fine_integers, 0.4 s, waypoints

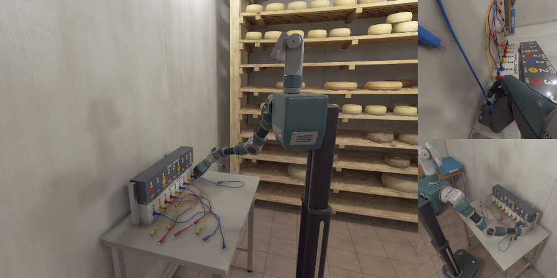R 496 -524 31, 63 -25 -74, 35 94 -1, 8, tips 19 30 106, 18 63 107, 7 43 68, -10 42 60, -22 40 54. Base. Camera 411 1027 733, -1 -96 -27, -100 1 -2
49649,-52394,3093,4243,23689,-1809,778,1890,3017,10612,1778,6280,10747,684,4311,6794,-968,4208,6026,-2167,3964,5370,0,0,0

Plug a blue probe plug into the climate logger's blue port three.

49641,-52399,3107,4242,23690,-1804,0,1706,3622,10606,1801,5666,10768,586,4347,7430,-977,4040,6656,-2115,3918,5986,1,-1,-1
